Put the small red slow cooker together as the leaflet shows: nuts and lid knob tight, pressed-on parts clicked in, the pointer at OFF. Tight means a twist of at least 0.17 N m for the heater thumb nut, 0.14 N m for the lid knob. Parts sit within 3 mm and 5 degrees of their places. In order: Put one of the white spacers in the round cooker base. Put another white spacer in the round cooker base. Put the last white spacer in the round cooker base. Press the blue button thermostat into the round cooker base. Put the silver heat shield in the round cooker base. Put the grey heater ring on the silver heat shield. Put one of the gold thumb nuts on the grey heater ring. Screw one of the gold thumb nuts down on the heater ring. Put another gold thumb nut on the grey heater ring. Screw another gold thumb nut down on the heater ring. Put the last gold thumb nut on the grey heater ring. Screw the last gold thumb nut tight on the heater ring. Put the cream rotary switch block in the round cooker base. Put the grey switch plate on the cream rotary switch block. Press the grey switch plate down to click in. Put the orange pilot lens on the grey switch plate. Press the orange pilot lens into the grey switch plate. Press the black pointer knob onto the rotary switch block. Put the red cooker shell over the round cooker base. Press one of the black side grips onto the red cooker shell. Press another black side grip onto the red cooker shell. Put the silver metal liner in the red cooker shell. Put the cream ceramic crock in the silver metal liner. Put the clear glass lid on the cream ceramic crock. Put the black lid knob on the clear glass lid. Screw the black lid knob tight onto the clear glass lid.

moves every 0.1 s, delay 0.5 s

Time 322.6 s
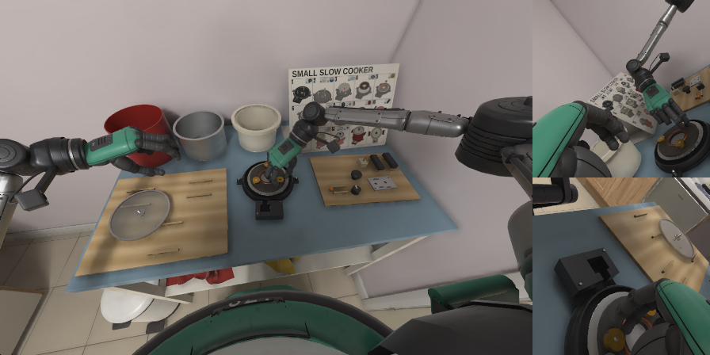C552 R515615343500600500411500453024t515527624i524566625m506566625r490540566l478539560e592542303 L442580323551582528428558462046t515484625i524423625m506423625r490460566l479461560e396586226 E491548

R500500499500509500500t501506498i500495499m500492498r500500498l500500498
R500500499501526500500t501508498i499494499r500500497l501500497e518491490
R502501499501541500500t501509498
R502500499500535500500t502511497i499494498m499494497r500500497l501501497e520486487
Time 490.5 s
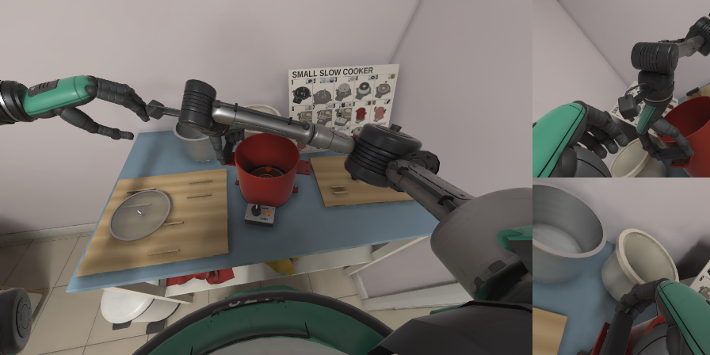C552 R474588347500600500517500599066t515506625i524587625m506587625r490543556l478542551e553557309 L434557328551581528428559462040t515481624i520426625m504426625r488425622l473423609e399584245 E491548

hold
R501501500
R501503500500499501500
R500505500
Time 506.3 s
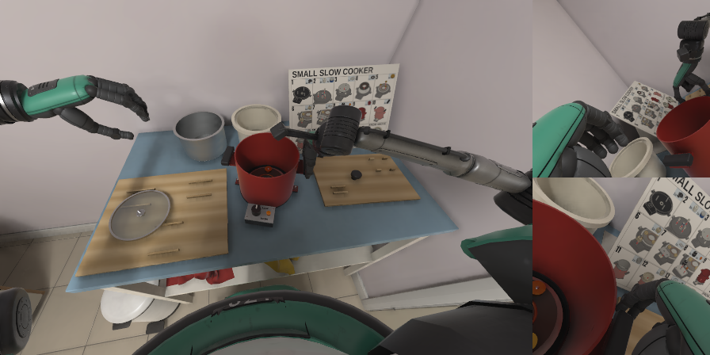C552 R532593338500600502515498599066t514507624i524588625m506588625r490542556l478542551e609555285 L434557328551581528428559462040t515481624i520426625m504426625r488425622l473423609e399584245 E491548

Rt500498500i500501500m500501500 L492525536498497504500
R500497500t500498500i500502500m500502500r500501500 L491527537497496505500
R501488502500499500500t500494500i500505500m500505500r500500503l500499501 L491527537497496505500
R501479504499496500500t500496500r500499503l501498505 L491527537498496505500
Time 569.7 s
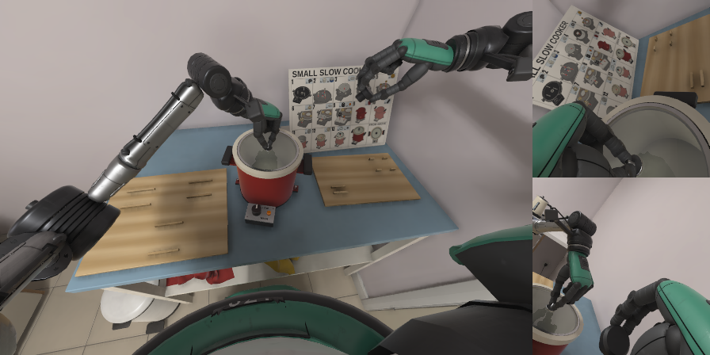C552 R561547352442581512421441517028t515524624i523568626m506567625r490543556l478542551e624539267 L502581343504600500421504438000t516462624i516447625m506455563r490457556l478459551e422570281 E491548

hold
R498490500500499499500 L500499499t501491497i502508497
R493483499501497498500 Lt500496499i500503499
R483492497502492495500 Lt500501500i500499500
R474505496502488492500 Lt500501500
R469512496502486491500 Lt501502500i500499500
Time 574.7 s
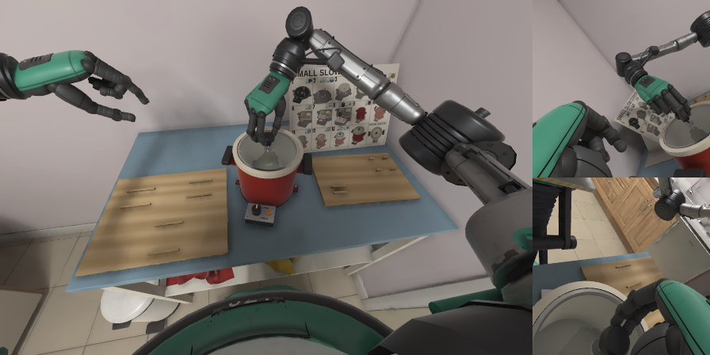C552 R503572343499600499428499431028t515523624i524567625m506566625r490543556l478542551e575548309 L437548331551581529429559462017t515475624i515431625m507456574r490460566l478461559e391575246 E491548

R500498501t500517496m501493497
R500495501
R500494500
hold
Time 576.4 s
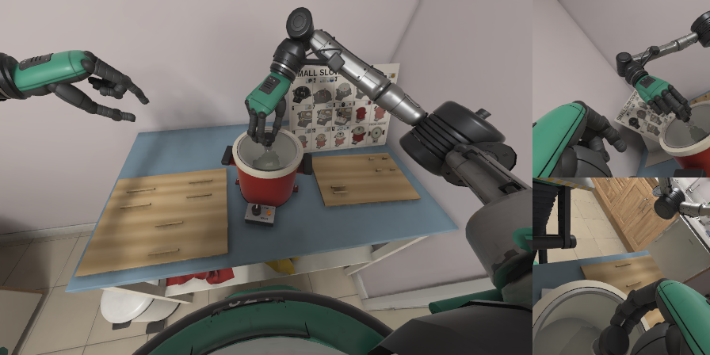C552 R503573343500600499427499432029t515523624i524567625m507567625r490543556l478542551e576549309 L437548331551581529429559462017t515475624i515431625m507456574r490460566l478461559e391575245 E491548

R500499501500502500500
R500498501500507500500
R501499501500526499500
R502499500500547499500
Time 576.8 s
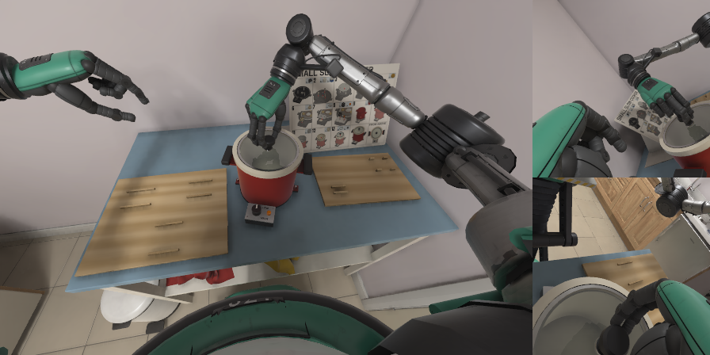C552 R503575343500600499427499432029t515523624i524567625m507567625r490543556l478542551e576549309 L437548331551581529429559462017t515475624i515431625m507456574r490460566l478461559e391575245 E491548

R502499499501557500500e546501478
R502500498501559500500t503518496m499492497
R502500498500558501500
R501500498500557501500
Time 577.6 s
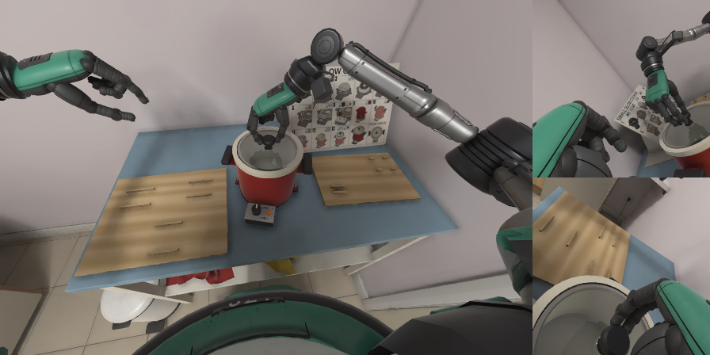C552 R504575343500600499404501527028t515524624i524568625m506567625r490543556l478542551e597549299 L437548331551581529429559462017t515475624i515431625m507456574r490460566l478461559e391575245 E491548

R499499498500559499500
R499499498500559499500e451492524
R498499497500555499500e457466523
R498499497500550498500e463440519
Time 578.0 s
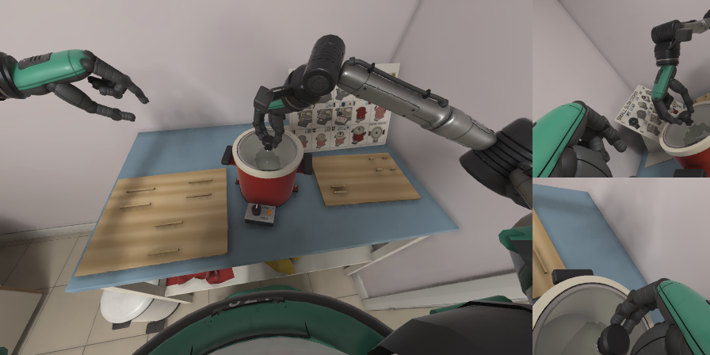C552 R504575343499600499457501590028t515524624i524568625m506568625r490543556l478542551e595549300 L437548331551581529429559462017t515475624i515431625m507456574r490460566l478461559e391575245 E491548

R499499498500550498500e463430512
R500499499499555498500i498488498m500490497e457437505
R500499499499549498500e461455501
R500499499500527499500
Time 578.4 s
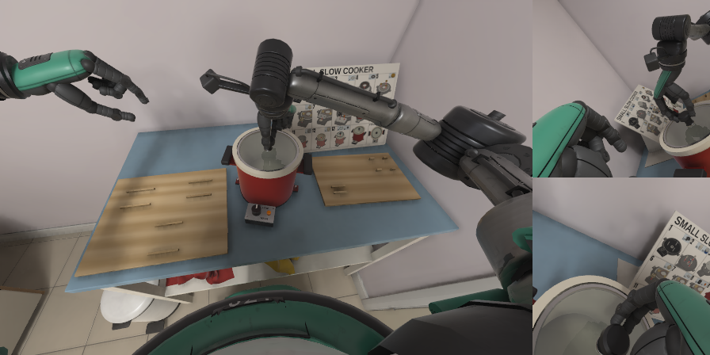C552 R504575342497600500539501592028t515525624i524568625m506568625r490543556l478542551e578544309 L437548331551581529429559462017t515475624i515431625m507456574r490460566l478461559e391575245 E491548

R501499499500508500500
hold
hold
R498499501t500511497i499494498m500495498e496494499
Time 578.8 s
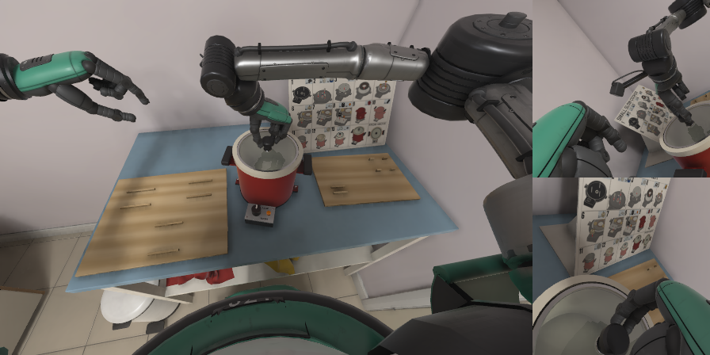C552 R504575342499600501592501540028t516525624i524569626m507568625r490543556l478542551e562519312 L437548331551581529429559462017t515475624i515431625m507456574r490460566l478461559e391575246 E491548

R496499502500498500500t500502500i500499500m500499500e496490498
R497499502500497500500t500499500i500501500m500501500e497491498
R499499500500492500500i500501500m500501500e501488497
R499499500500473500500t500498500i500501500m500501500e510472491
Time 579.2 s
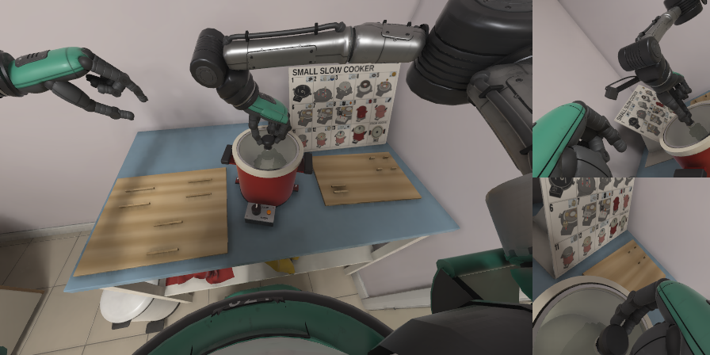C552 R504574342499600501594501534028t516524624i524568626m507567625r490543556l478542551e560517312 L437547330551581529429559462017t515475624i515431625m507456574r490460566l478461559e390574245 E491548

R500499501500453500500t500497500i500502500m500502500e525468487
R501500500500443500500t500494500i500507499m500506499r500498502l500499502
R502500499499441500500t499496500i500506499m500507499r500499504l500499503
R503500499499442500500i500503500m500504500r500498507l501498505
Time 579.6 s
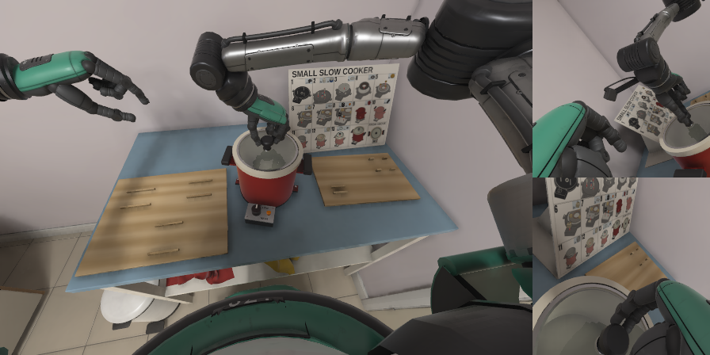C552 R503575343499600501592501539032t516523624i524570626m507569625r490543556l478542551e559514311 L437548331551581529429559462017t515475624i515431625m507456574r490460566l478461559e391575245 E491548

R502499500500442501500l501499503
R501499500500443501500i500499500r500500503l501498503e550515480
R501500500500446501500r500500502l501499503
R501500501500451501500r500500502
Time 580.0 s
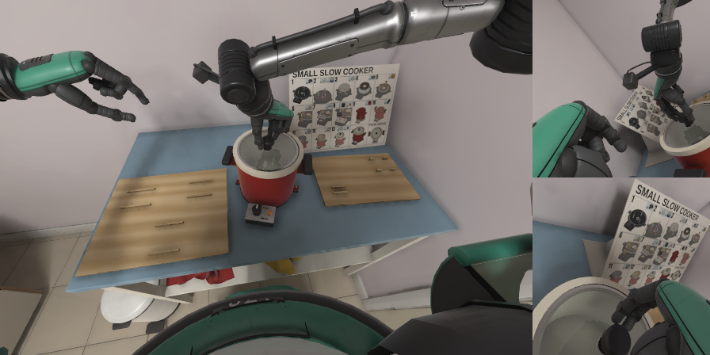C552 R503575343500600500538500592043t516518624i524576625m506575625r490542558l478541553e575506306 L437548331551581529429559462017t515475624i515431625m507456574r490460566l478461559e391575246 E491548

R501499502500455502500l500500502e519513490
R501499502499457501500r500500502
R501499502499458501500r500499501l500500501
R500500501499459501500r500499501e499527507 Le500500500
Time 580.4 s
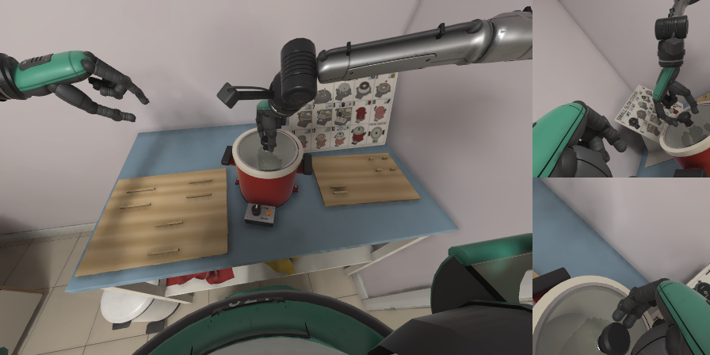C552 R503575342500600499456501590044t515517624i524576625m506576625r490541563l479539557e595512299 L437548331551581529429559462017t515475624i515431625m507456574r490460566l478461559e391575245 E491548

R500500501499457501500e491536513
R500500501499451501500
R500500501499446501500
R499500501499443501500
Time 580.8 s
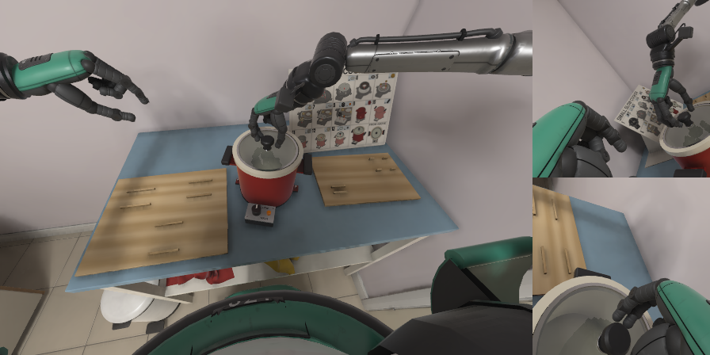C552 R503574343501600500410501544044t515517624i524576625m506576625r490541566l479539559e600518297 L437548331551581529429559462017t515475624i515431625m507456574r490460566l478461559e391575245 E491548

R499500500499447500500
R499500499499467500500
hold
hold
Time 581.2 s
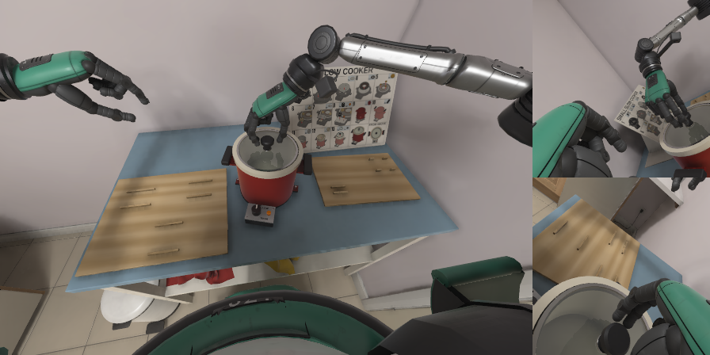C552 R503575343500600500403500475044t515517624i524576625m506576625r490540566l479539560e592530304 L437548331551581529429559462017t515475624i515431625m507456574r490460566l478461559e391575245 E491548

hold
hold
Rt500501500
R500499500t500505500i500495500m500495500
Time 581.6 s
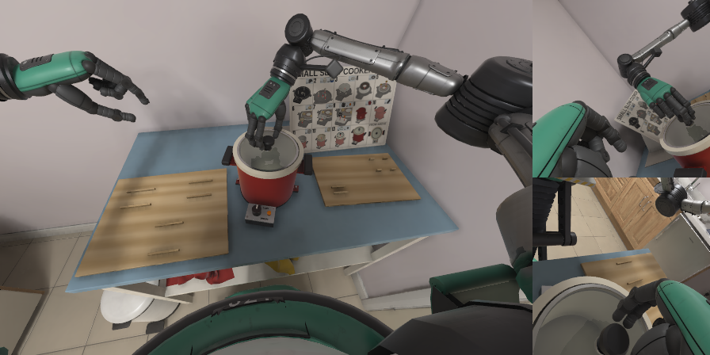C552 R503575343499600500428499431043t515517624i524576625m506576625r490540566l479539560e581533309 L437549331551581529429559462017t515475624i515431625m507456574r490460566l478461559e391575245 E491548

R501499500
Rt500505500i500495500m500495500
R501500500500501500500t500504500i500495500m500495500
Rt500504500i500495500m500495500
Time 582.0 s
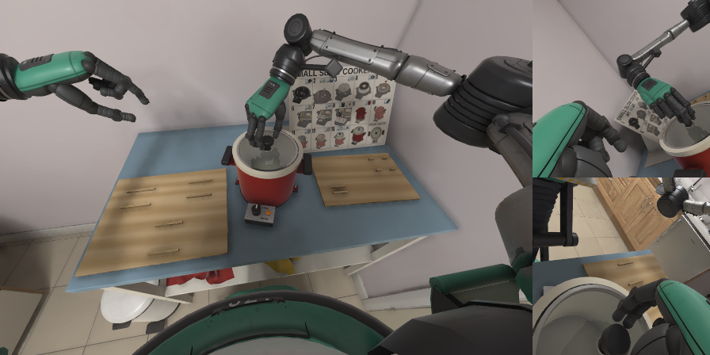C552 R503575343500600499427499431043t515517624i524576625m506576625r490540566l479539560e580532309 L437548331551581529429559462017t515475624i515431625m507456574r490460566l478461559e391575245 E491548

R500500500500502500500t500501500i500501500m500501500
R500500501500505500500t500507498i499497499m500497498r500500499l500500499
R501500501500511500500t501514496i499494498m500494497r500500497l500500497
R501500500501529499500t502519495i499490498m499490497l501500497e527495488
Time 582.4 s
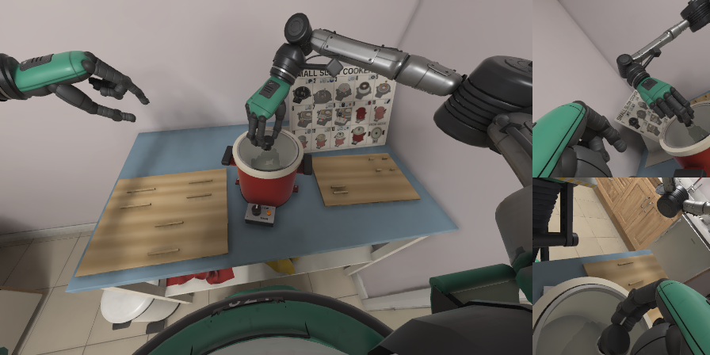C552 R503575343500600499427499432032t515523625i524570625m506571625r490540566l479539560e581532309 L437548331551581529429559462017t515475624i515431625m507456574r490460566l478461559e391575245 E491548

R501500499501547499500t502517496r500500497
R502500498500554500500r500500497l501501497e540488477
R502500498500554501500
R501501499501551501500r500500497l500500498
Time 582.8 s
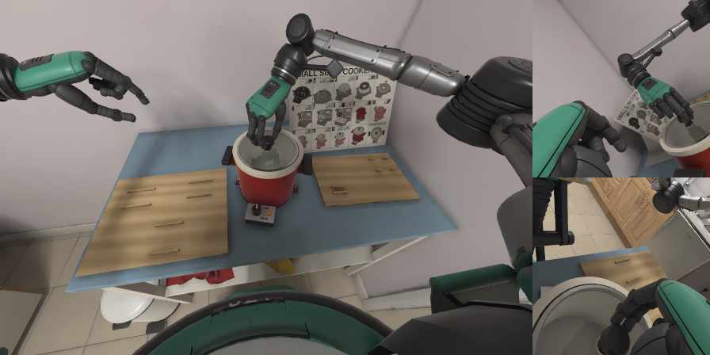C552 R504575344500600499421499438030t515525624i524569625m507570625r490540565l478539558e583533308 L437548331551581529429559462017t515475624i515431625m507456574r490460566l478461559e391575245 E491548

R500501499501547500500r500500497l500500498
R500500498500545500500
R500501498500545500500
R500501499500545499500t503517495r500501498l500501499
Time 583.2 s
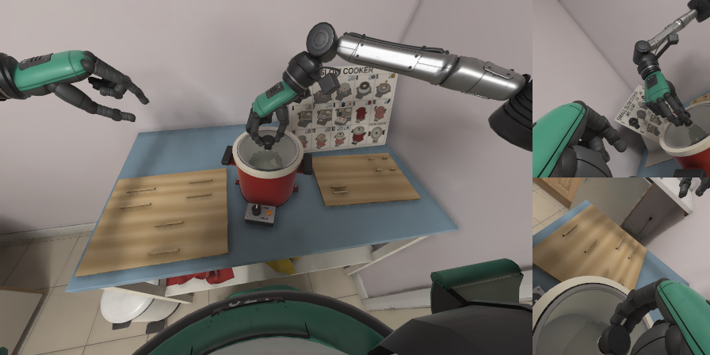C552 R504575343500600499400500507029t515525624i524568625m506569625r490540561l479540555e598528300 L437548331551581529429559462017t515475624i515431625m507456574r490460566l478461559e391575245 E491548

R500501499500548499500
R500501499501554499500
R500500499501558499500r499501499l500501499e458489523
R500500498500559499500
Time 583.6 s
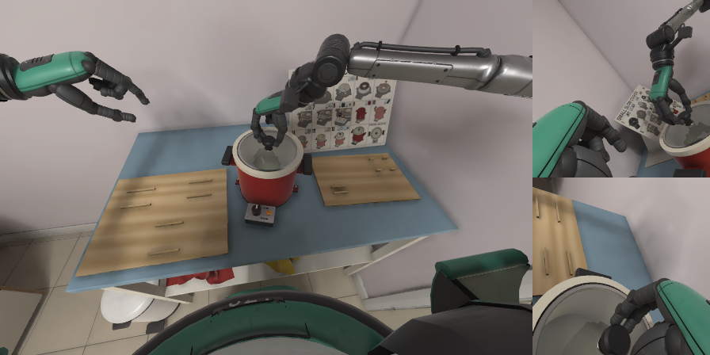C552 R504575343499600499428500569029t515525624i524568625m506569625r490540558l479540553e602523297 L437549331551581529429559462017t515475624i515431625m507456574r490460566l478461559e391575245 E491548

R500500499500559498500e447492521
R499500498499558498500t501517495i498490497r500502499e444485515
R500500498499558498500e443471506
R500500498499558498500e443462497
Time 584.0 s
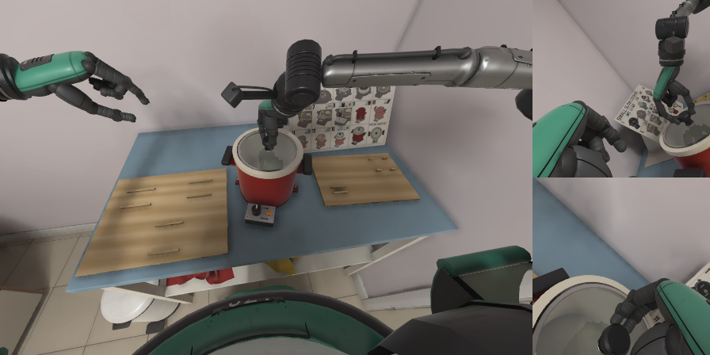C552 R504575343498600500497500600028t516525624i524569625m506569625r490541557l478541552e590519304 L437548331551581529429559462017t515475624i515431625m507456574r490460566l478461559e391575245 E491548

R500499498500544498500e458471494
R501499498500520499500
hold
R502499499500500500500t499517496m500492498
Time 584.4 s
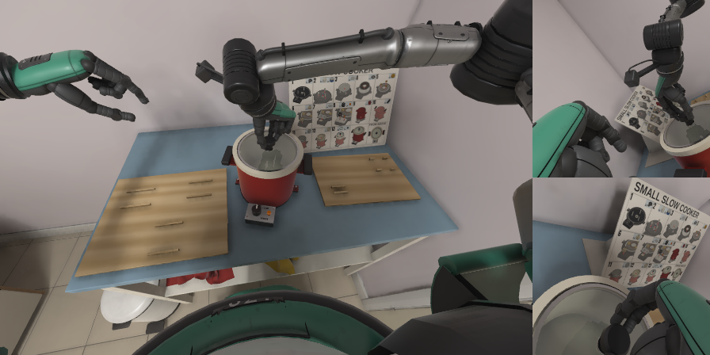C552 R504575342498600500574502567028t516525624i524569625m506569625r490543556l478542551e567512310 L437548331551581528429559462017t515475624i515431625m507456574r490460566l478461559e391575245 E491548

hold
Rt499517496i499491498m500494498
R499499499t499508498i499496499m500497499e497497499
R498499501500498500500t500500499i500501500m500500499e495495498
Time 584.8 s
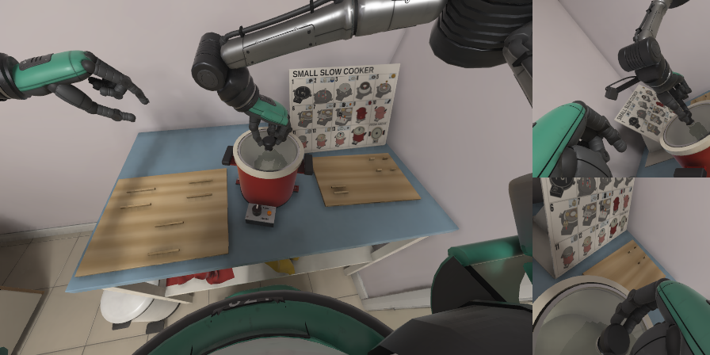C552 R504575342499600501594501533028t517525624i524569625m506568625r490543556l478542551e557505308 L437548331551581529429559462017t515475624i515431625m507456574r490460566l478461559e391575245 E491548

R498499501500497500500t500499500m500501500e495493497
R499499501500496500500t501499500i500501500m500501500e498493497
R500499501500482500500t500498500i500502500m500502500e508491496
R501500501499460500500t500497500i500503500m500503500
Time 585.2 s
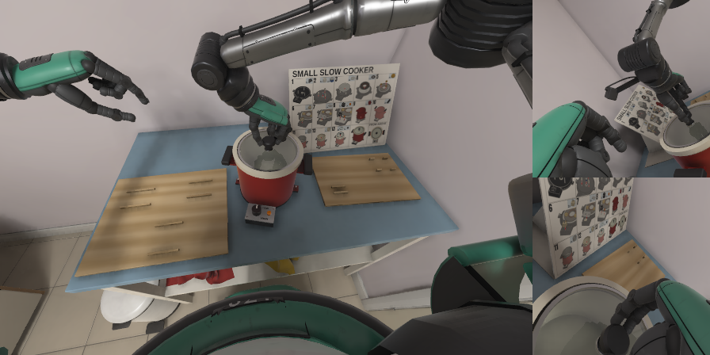C552 R504575342499600501595501533029t516525624i524569625m506569625r490543556l478542551e556504308 L437548331551581529429559462017t515475624i515431625m507456574r490460566l478461559e391575245 E491548

R501500500499446500500t499496500i500504500m500505500r500499502l500499501
R501499499500442501500i500504500r500498506l501498505
R502499499500441501500t499498500r500499504l500499504
R502500499500440501500r500497504l500499503e557509484
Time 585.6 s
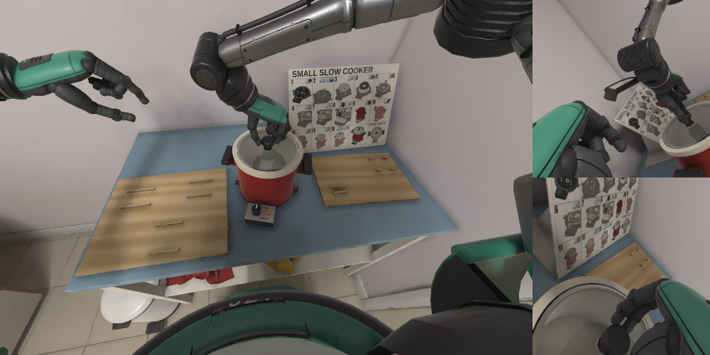C552 R503575343499600501590500545033t517523624i524571625m506571625r490543556l478542551e557501307 L437548331551581529429559462017t515475624i515431625m507456574r490460566l478461559e391575245 E491548

R501500500500442501500m501500500r500498504l500500502
R500499500500446501500
R501500500500450501500l501500502e534516486
R501500501500455501500r500500502
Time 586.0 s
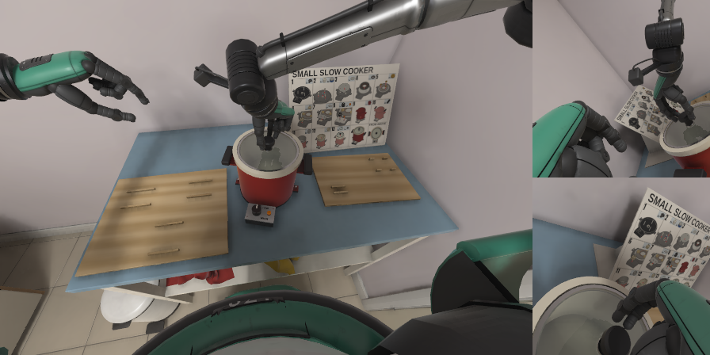C552 R503575343499600499527501596042t516519624i524575625m506576625r490541560l478540555e576501303 L437548331551581529429559462017t515475624i515431625m507456574r490460566l478461559e391575245 E491548

R500499501500459501500r500501502l500500502
R500499501500460501500
R500499502500461502500l500500501e506529505
R500499502499461502500e502540510
